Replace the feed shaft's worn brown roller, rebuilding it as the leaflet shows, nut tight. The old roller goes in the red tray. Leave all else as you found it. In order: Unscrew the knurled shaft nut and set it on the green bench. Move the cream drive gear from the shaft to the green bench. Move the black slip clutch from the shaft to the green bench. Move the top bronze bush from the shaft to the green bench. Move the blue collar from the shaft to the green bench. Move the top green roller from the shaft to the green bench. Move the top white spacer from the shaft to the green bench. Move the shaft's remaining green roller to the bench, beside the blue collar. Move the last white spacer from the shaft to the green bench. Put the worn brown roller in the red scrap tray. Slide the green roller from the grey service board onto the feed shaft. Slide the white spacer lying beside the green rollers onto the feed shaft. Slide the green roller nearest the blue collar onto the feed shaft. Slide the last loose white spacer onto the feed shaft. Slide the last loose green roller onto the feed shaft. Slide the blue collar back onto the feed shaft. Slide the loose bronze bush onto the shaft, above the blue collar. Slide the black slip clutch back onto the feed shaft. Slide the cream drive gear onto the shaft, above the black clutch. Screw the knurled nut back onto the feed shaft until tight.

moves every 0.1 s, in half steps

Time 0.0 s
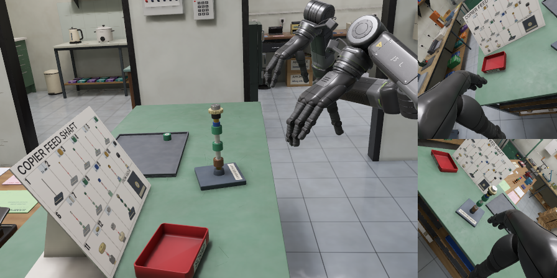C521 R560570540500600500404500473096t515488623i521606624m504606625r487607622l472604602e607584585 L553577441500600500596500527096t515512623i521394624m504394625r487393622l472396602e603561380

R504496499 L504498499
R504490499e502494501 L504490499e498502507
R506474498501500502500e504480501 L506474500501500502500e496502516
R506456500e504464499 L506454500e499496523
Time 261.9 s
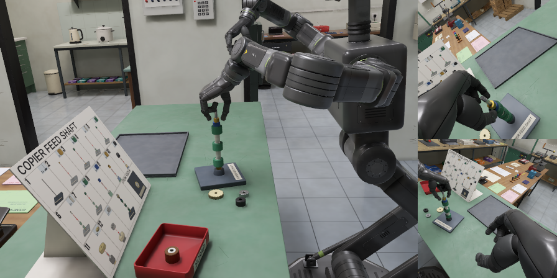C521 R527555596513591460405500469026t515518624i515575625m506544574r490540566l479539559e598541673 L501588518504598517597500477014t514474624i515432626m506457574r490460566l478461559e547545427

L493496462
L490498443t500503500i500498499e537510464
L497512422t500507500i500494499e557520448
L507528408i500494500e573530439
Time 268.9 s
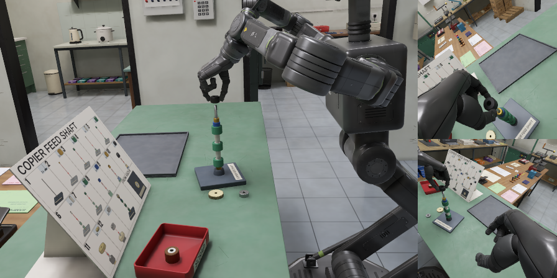C521 R527555596513591460405500469026t515518624i515575625m506544574r490540566l479539559e598541673 L501573518504598517597500478012t515472624i516435625m506455562r490458556l478458551e548538429

hold
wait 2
L503498496
hold
hold
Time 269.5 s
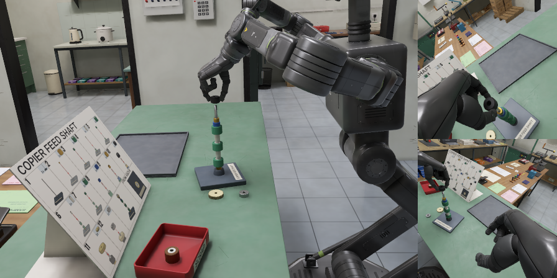C521 R527555596513591460405500469026t515518624i515575625m506544574r490540566l479539559e598541673 L501573518504598517597500477012t515472624i516435625m506455562r490458556l478458551e548538429

hold
L502504500
L500510500
L500516498
L500514498
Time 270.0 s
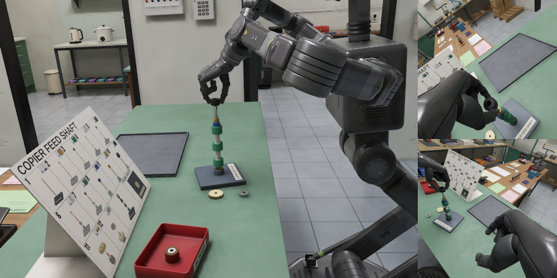C521 R527555596513591460405500469026t515518624i515575625m506544574r490540566l479539559e598541673 L501576518504598517597500477012t515472624i516435625m506455562r490458556l478458551e548539429

L502510498
hold
hold
hold
L500508498
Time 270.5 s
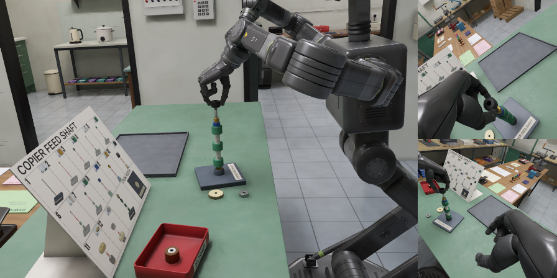C521 R527555596513591460405500469026t515518624i515575625m506544574r490540566l479539559e598541673 L501577518504598517597500477012t515472624i516435625m506455562r490458556l478458551e548540429

L500520498
L500534498
L502536500
L502532500
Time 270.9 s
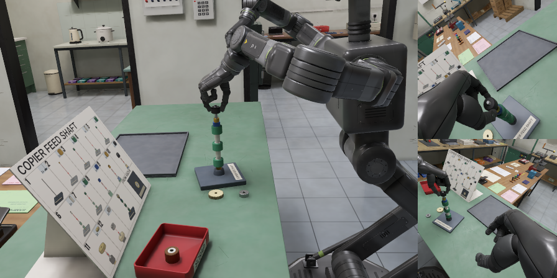C521 R527555596513591460405500469026t515518624i515575625m506544574r490540566l479539559e598541673 L501582518504598517597500477012t515472624i516435625m506455562r490458556l478458551e547542428

L502522500t501490498i501509498
Lt500497499i500503499
Lt500501500i500499500
L500498498t500501500i500499500
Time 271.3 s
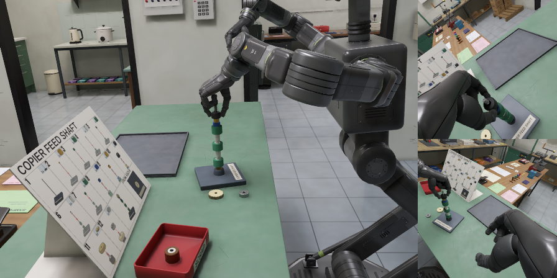C521 R527555596513591460405500469026t515518624i515575625m506544574r490540566l479539559e598541673 L501585518504598517597500477014t515473624i515434625m506455562r490458556l478458551e547543428

Lt500502500i500499500
Lt500502500i500498500
Lt500506500i500495500m500501502r500501501l500501501
Lt500505500m500501505r500503503l501503503
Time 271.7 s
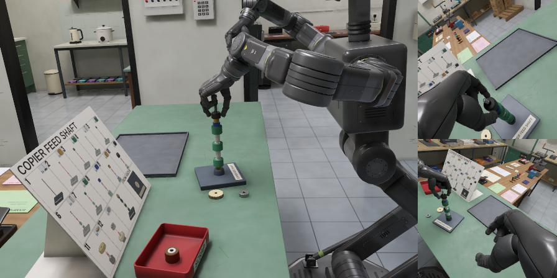C521 R527555596513591460405500469026t515518624i515575625m506544574r490540566l479539559e598541673 L501585518504598517597500477018t515476624i515431625m506455563r490458556l478458551e547544428

Lm500500506r500502506l500501504
Lm500500506l500501503
Li500499500m500500506r500500503l500500505
Lm500501505r500500502l501501504
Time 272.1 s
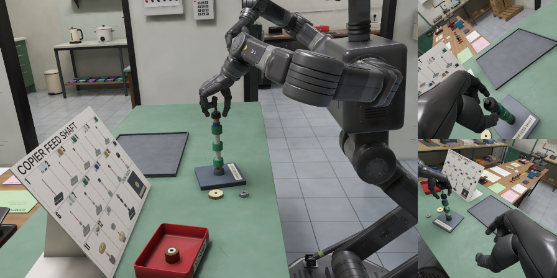C521 R527555596513591460405500469026t515518624i515575625m506544574r490540566l479539559e598541673 L501585518504598517597500477023t515479624i515428625m506456570r490460562l478460555e547544428

Lr500500502l501500504
Lr500500502
Lm500500501r500500502
Lr500500502
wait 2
L500498492
